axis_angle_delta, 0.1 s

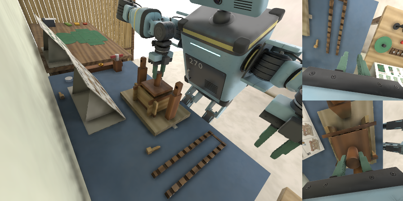R 347 -92 212, -1 1 -100, -100 0 1, 35. L 417 403 297, -1 1 -100, -2 100 1, 26. Base. Camera 776 359 567, -51 -57 -65, -80 59 11

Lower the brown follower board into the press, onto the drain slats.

right position: 0.0 0.0 -0.2; rotation: -0.88 0.10 -0.46 0.1; gripper: 0.0
left position: 0.0 0.0 0.0
base: 0.0 0.0 0.0
